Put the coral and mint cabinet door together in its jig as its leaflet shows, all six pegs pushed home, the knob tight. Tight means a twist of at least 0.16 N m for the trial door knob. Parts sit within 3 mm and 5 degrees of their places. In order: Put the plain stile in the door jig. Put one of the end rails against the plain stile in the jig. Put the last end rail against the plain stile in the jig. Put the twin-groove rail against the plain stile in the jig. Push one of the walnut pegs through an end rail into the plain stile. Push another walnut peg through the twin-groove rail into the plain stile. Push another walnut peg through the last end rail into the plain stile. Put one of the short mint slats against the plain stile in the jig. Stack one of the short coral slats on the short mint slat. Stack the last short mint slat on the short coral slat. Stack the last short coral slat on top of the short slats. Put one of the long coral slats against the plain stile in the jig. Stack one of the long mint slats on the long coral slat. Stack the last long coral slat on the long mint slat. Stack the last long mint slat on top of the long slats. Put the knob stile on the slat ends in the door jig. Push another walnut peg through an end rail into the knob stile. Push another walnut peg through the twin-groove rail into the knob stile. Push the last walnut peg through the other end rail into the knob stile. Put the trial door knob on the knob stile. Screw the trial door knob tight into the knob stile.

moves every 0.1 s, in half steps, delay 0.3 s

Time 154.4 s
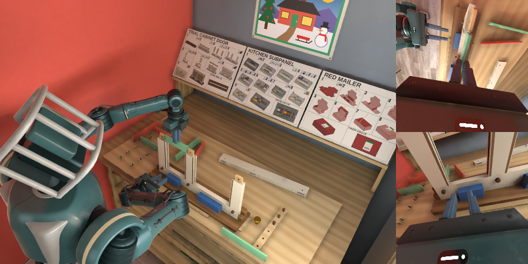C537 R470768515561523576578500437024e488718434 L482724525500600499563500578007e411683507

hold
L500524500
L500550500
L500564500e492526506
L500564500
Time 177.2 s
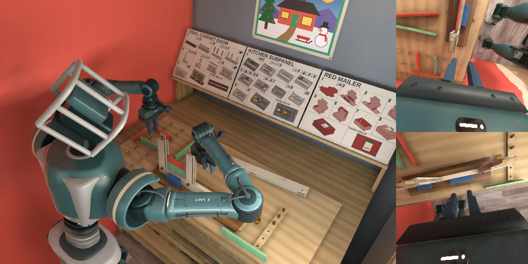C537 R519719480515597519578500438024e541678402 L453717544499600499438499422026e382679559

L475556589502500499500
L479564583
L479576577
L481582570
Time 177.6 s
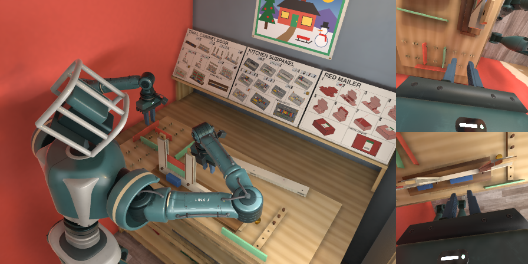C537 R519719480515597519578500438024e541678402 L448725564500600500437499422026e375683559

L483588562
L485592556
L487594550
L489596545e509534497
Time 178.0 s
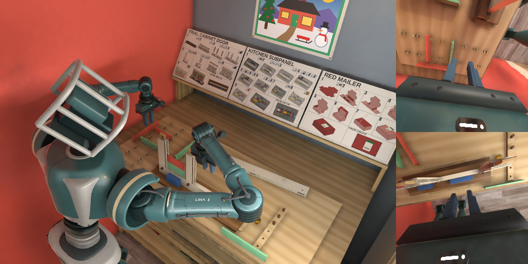C537 R519719480515597519578500438024e541678402 L444740578500600500437500422026e372690559

L490590539e513528498
L493578531
L497546516
L499516504
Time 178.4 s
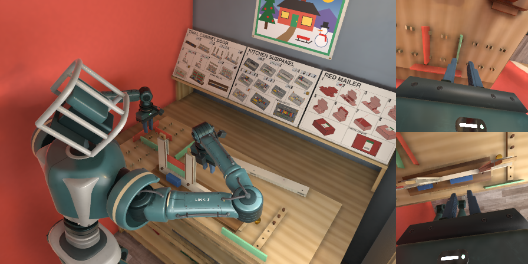C537 R518719480515597519578500438024e541678402 L441763590500600500437499422026e374698558

L500500500
hold
L500502500
L501524498
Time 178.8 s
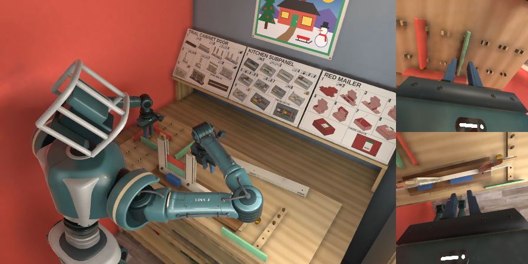C537 R518719480515597519578500438024e541678402 L440769592500600500437500422026e375700558

L499546496502500501500
L499554496
L501546498
L500526500
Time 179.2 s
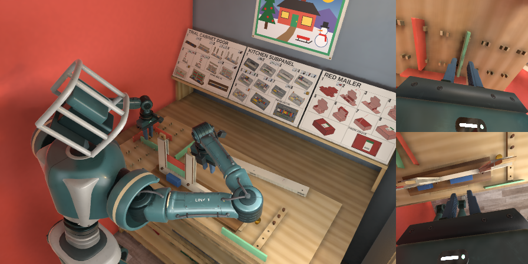C537 R518719480515597519578500438024e541678402 L440774591500600500437500422026e376702558

L500508500
hold
L500500500500500500474
hold
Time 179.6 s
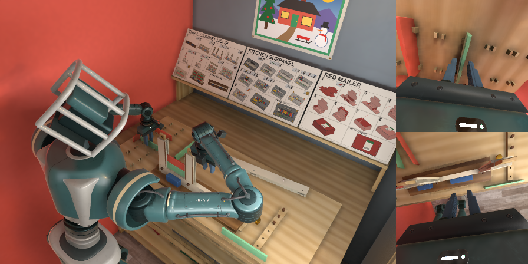C537 R519719480515597519578500438024e541678402 L440780591500600501437500422026e377705557

hold
hold
hold
hold
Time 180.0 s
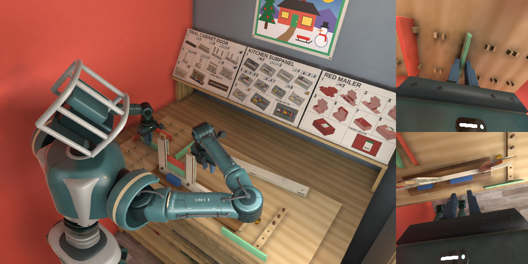C537 R518719480515597519578500438024e541678402 L440780591500600501437500422008e377705557

L500498500
L500490500
L500478500
L500464500
L500456500
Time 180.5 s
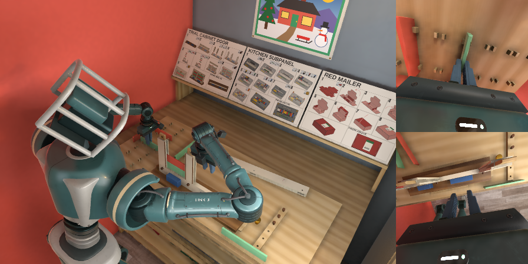C537 R519719480515597519578500438024e541678402 L440779591500600501437500422007e377705557

L500450500
L500450500
L500468500
L500488500
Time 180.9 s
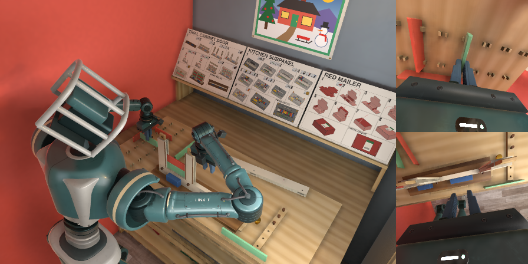C537 R518719480515597519578500438024e541678402 L440770591500600501437501422007e375701558

hold
hold
L516484474e502488501
L533464447e508482502
L546446439e518478503
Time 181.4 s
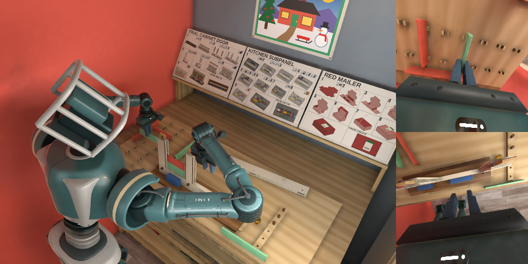C537 R519719480515597519578500438024e541678402 L440766591500600501437500422007e374700558

L551440442e530480503
L553436443498500501500e533474502
L555436443
L554436445
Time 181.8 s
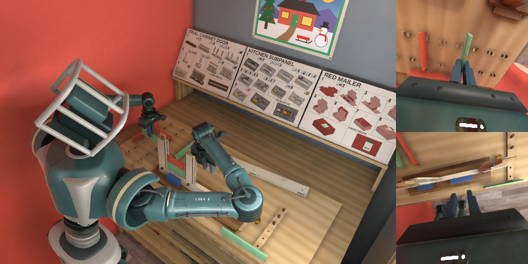C537 R518720480515597519578500438024e541678402 L448758581500600501437501422007e377696559

L556434446
L555436443
L555436441
L553438441
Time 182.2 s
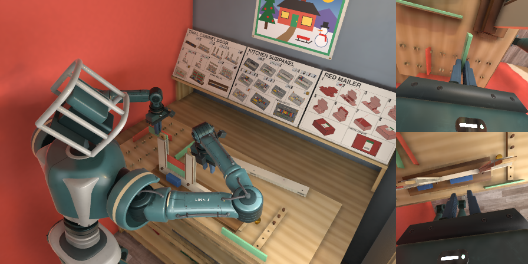C537 R519719480515597519578500438024e541678402 L459744569499600501437500422007e387690558

L553440441e553466485
L555440437
L553442435
L552448430
